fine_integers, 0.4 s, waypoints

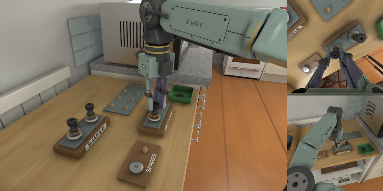R 706 81 91, 0 0 -100, -63 -77 0, 24. Camera 620 544 369, 22 -85 -48, -97 -26 1
70581,8070,9101,-29587,10534,30,2363

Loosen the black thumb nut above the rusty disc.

70562,8068,9104,-31219,-3511,-32,1964
